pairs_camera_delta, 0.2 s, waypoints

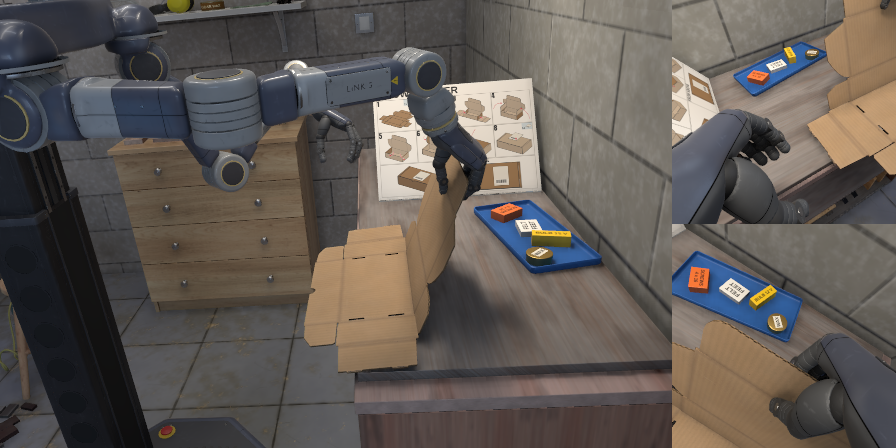R 200 -63 970, -16 78 60, 99 12 11, 0, tips 16 40 123, 21 52 125, 5 50 125, -12 52 119, -27 50 108. L 2 -163 1332, -2 100 -5, -97 -1 23, 52, tips 15 -13 125, 21 -80 125, 4 -80 125, -12 -81 122, -27 -83 110. Base. Camera 1390, -9 -91 -41

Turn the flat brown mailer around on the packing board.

R: position x=+2 y=+8 z=+3 rotation rx=+0.1 ry=+0.0 rz=+0.0 thumb thumb_x=+1 thumb_y=+32 thumb_z=-18 index index_x=-2 index_y=-21 index_z=-12 middle middle_x=+0 middle_y=-14 middle_z=-8 ring ring_x=+0 ring_y=+0 ring_z=+0 little little_x=+0 little_y=-1 little_z=+0 | L: position x=+0 y=+0 z=+0 grip=+1 thumb thumb_x=+0 thumb_y=+0 thumb_z=+0 index index_x=+0 index_y=+0 index_z=+0 middle middle_x=+0 middle_y=+0 middle_z=+0 ring ring_x=+0 ring_y=+0 ring_z=+0 little little_x=+0 little_y=+0 little_z=+0 | base forward=+0 left=+0 turn_left=+0.0
